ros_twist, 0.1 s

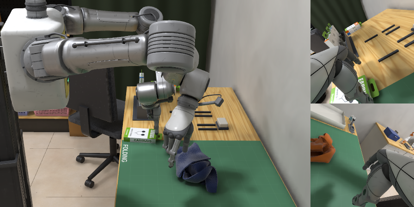R 446 -340 1013, -1 0 -100, -72 -70 1, 53, tips 11 4 134, 16 99 135, 7 47 80, -11 44 71. L 491 101 880, 17 -2 -99, -22 -97 -2, 68, tips 9 6 133, 16 -108 135, 7 -47 80, -10 -43 71. Base. Camera 143 -1241 1636, 22 88 -43, 97 -23 2

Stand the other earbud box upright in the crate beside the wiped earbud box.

right_twist: {linear: {x: 0.000, y: 0.000, z: 0.000}, angular: {x: 0.00, y: 0.00, z: 0.00}}
right_gripper: {position: 0.053}
right_thumb: {thumb_x: 0.000, thumb_y: 0.000, thumb_z: 0.000}
right_index: {index_x: 0.000, index_y: 0.000, index_z: 0.000}
right_middle: {middle_x: 0.000, middle_y: 0.000, middle_z: 0.000}
right_ring: {ring_x: 0.000, ring_y: 0.000, ring_z: 0.000}
left_twist: {linear: {x: 0.000, y: -0.008, z: -0.013}, angular: {x: 0.00, y: 0.00, z: 0.00}}
left_gripper: {position: 0.068}
left_thumb: {thumb_x: 0.000, thumb_y: 0.000, thumb_z: 0.000}
left_index: {index_x: 0.000, index_y: 0.000, index_z: 0.000}
left_middle: {middle_x: 0.000, middle_y: 0.000, middle_z: 0.000}
left_ring: {ring_x: 0.000, ring_y: 0.000, ring_z: 0.000}
cmd_vel: {linear: {x: 0.000, y: 0.000}, angular: {z: 0.00}}
